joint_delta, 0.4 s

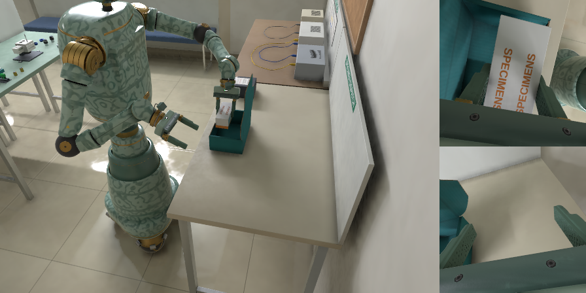R joints -8 35 -14 139 7 -71 -115, 443 -276 200, 91 -7 -40, -8 -100 0, 110. L joints 79 17 -90 74 -109 72 -57, 520 -2 132, 0 -41 -91, -100 1 0, 57. Torso joints 379. Base. Camera 772 -1173 919, -18 75 -63, 98 22 -2

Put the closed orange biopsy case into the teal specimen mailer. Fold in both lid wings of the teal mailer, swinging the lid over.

L453458499378521466419490 B500500500
